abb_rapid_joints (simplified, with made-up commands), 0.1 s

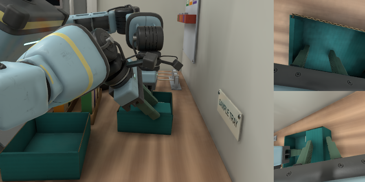R joints 109 55 -77 133 54 -62 86, 504 -130 909, 58 42 -70, 10 -89 -45, 36. L joints 131 15 -100 96 -83 81 -104, 490 18 854, 1 0 -100, -6 -100 0, 50. Torso joints 330. Base. Camera 499 -756 1124, -5 96 -27, 100 6 2
T_ROB_R: MoveAbsJ [109.3,55.3,-77.5,133.2,53.9,-62.5,86.0], v10, fine, tool0;
T_ROB_R: g_MoveTo 35.7;
T_ROB_L: MoveAbsJ [130.6,15.2,-100.5,95.6,-83.2,80.9,-104.5], v10, fine, tool0;
T_ROB_L: g_MoveTo 50.3;
Set_torso [329.9];
Set_base [0.0,0.0,0.0];

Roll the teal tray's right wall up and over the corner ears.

T_ROB_R: MoveAbsJ [109.6,51.2,-80.5,133.2,47.4,-68.7,89.2], v200, fine, tool0;
T_ROB_R: g_MoveTo 35.5;
T_ROB_L: MoveAbsJ [129.2,15.2,-101.6,95.4,-84.6,79.5,-104.5], v100, fine, tool0;
T_ROB_L: g_MoveTo 50.7;
Set_torso [329.1];
Set_base [0.1,-0.1,0.0];
